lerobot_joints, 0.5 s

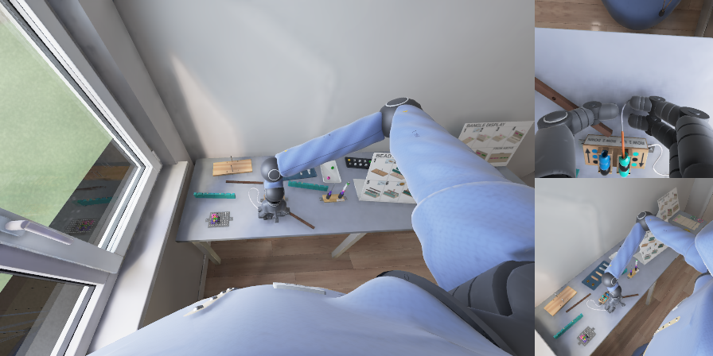R joints 78 27 -115 120 -70 -30 94, 532 -76 7, 11 -3 -99, 4 100 -2, 14, tips 0 -19 159, 15 18 160, -15 17 160. Torso joints 718. Camera 132 -11 845, 61 -5 -79, -9 -100 0
{"j1.pos": 78.3, "j2.pos": 26.6, "j3.pos": -115.5, "j4.pos": 119.6, "j5.pos": -69.7, "j6.pos": -30.3, "j7.pos": 93.7, "grip.pos": 9, "thumb_x.pos": 0.0, "thumb_y.pos": -19.2, "thumb_z.pos": 158.6, "index_x.pos": 15.2, "index_y.pos": 17.6, "index_z.pos": 159.9, "middle_x.pos": -15.2, "middle_y.pos": 17.5, "middle_z.pos": 160.2, "t1.pos": 718.4}

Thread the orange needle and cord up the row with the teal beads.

{"j1.pos": 78.3, "j2.pos": 26.4, "j3.pos": -115.4, "j4.pos": 119.5, "j5.pos": -69.9, "j6.pos": -30.2, "j7.pos": 93.8, "grip.pos": 1, "thumb_x.pos": 0.0, "thumb_y.pos": -12.4, "thumb_z.pos": 158.6, "index_x.pos": 15.2, "index_y.pos": 11.3, "index_z.pos": 159.9, "middle_x.pos": -15.2, "middle_y.pos": 10.9, "middle_z.pos": 160.3, "t1.pos": 718.4}
